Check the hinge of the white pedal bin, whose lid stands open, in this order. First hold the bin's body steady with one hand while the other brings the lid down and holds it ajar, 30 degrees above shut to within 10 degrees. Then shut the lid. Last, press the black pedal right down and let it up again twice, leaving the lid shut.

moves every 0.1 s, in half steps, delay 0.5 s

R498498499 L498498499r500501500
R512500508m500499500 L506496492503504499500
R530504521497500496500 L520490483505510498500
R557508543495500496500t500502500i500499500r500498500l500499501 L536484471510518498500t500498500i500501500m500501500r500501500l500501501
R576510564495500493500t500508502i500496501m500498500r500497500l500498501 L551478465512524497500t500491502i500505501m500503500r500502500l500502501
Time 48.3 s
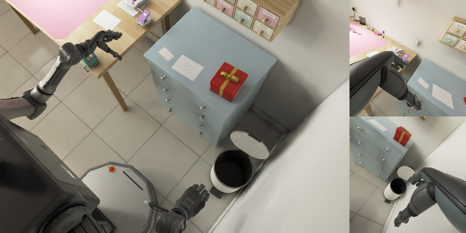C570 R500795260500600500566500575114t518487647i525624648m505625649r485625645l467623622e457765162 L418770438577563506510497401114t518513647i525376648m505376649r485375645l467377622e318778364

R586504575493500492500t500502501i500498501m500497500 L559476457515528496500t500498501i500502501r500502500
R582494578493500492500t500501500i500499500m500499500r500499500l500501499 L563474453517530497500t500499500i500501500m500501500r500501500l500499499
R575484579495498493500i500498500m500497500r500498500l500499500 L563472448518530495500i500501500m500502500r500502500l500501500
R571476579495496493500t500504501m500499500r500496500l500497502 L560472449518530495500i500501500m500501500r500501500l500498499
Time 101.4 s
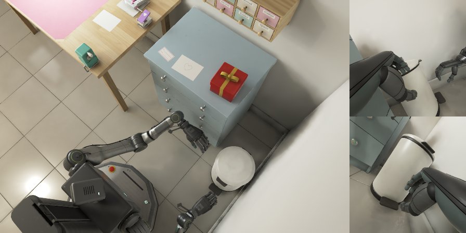C570 R533972276546581537564442550040t517527648i525585649m505585649r485585645l467587630e457961166 L517921347537574444439565546066t518486648i525403649m504402649r485402645l467399630e416933360

done
